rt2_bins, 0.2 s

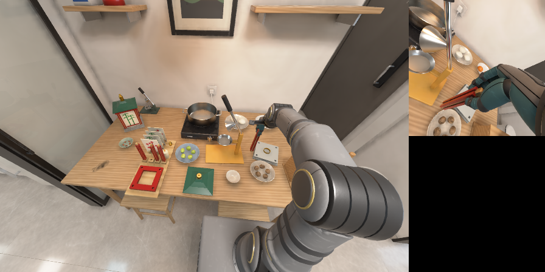R 517 -51 328, 0 1 -100, 99 -16 -1, 13, tips 13 24 105, 21 49 106, 5 50 105. Base. Head 6 46. Camera 20 166 788, 69 7 -72, 10 -100 0

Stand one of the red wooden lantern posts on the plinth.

0 128 128 128 128 128 128 255 128 128 128 128 128 128 128 128 128 135 91 128 128 128
